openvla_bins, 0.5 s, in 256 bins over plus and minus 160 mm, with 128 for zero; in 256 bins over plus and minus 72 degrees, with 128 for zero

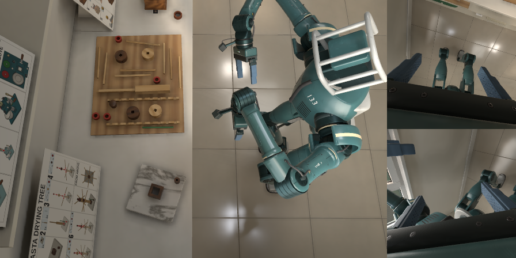R 208 -201 1493, 13 92 37, -32 -31 90, 110. L 158 -24 1410, -1 35 94, -5 -93 35, 110. Base. Camera 1614, 1 -35 -94

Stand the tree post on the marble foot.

96 89 169 168 99 135 255 128 128 128 128 128 128 255 128 128 128
